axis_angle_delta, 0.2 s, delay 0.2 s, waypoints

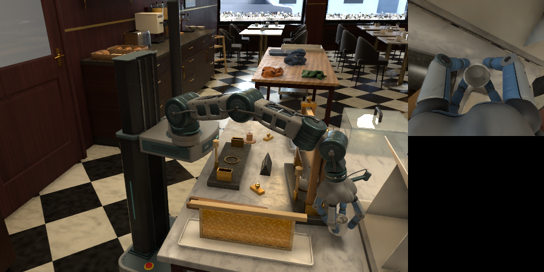R 720 -231 62, 20 6 -98, -18 -98 -10, 47, tips 0 -31 157, 33 0 157, 0 35 157, -35 0 157. Base. Camera 682 -1128 712, -39 83 -41, 91 42 -1

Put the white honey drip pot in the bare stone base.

position: 0.0 -5.9 6.8; rotation: 0.18 0.22 -0.96 0.5; gripper: 3.2; thumb: 0.0 1.6 -0.6; index: -2.3 0.0 -0.9; middle: 0.0 -2.1 -0.9; ring: 2.4 0.0 -1.0
base: 0.0 0.0 0.0
